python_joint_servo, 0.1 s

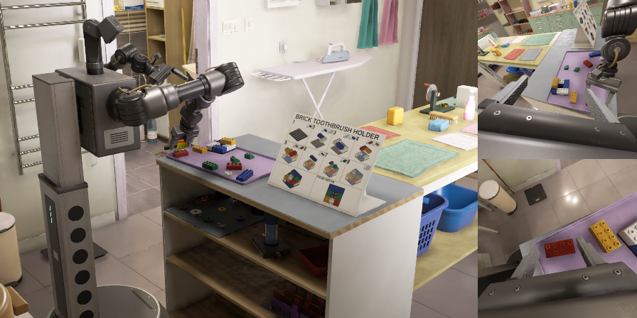R joints 103 11 -122 116 -24 -10 -77, 438 51 53, 7 57 -82, 99 -11 1, 73. L joints 68 54 -36 132 -64 -4 -101, 506 167 291, 49 -75 -44, -85 -32 -42, 110. Torso joints 717. Base. Camera -842 -2090 870, 56 75 -33, 80 -60 0
right.servo_j([1.801, 0.199, -2.135, 2.025, -0.419, -0.181, -1.337])
right.gripper.move(0.073)
left.servo_j([1.189, 0.944, -0.622, 2.307, -1.119, -0.066, -1.765])
left.gripper.move(0.110)
torso.move(0.717)
base.move(0.000, 0.000, 0.000)

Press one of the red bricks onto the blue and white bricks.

right.servo_j([1.800, 0.199, -2.134, 2.024, -0.420, -0.181, -1.334])
left.servo_j([1.190, 0.945, -0.622, 2.307, -1.120, -0.065, -1.764])
